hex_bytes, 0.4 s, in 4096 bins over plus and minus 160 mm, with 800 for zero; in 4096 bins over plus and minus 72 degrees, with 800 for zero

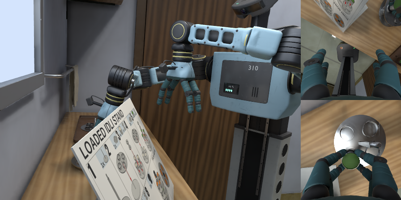R -141 284 806, -23 97 4, 18 0 98, 16, tips 19 -16 130, 19 16 130, -19 17 130, -19 -18 130. L 98 141 779, 0 100 0, -67 0 74, 112, tips 19 66 131, 19 -66 131, -19 -66 131, -19 66 131. Base. Camera 386, 1 17 99, 100 -7 0

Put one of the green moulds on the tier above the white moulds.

80280586A7FE79E7F1FD4800800800800800800800800800800800800800800800800800800000800800800800800800800800800800800800800800800
